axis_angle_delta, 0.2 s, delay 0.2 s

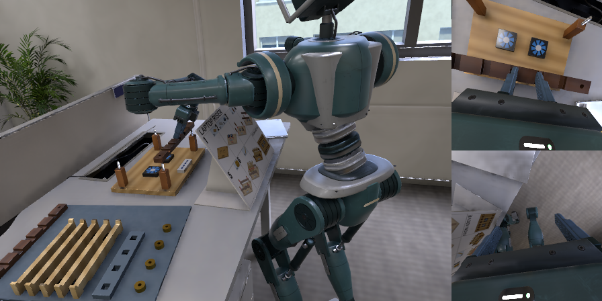R 327 -133 209, 0 0 -100, 0 -100 0, 110. L 418 349 154, 29 33 -90, 74 -67 -1, 36. Base. Camera -681 700 605, 81 -40 -43, -48 -87 -9

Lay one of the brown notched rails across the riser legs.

right position: 0.0 0.0 0.0
left position: -0.1 -0.4 -1.2; rotation: -0.60 -0.38 -0.70 0.7; gripper: 2.6
base: 0.0 0.0 0.0
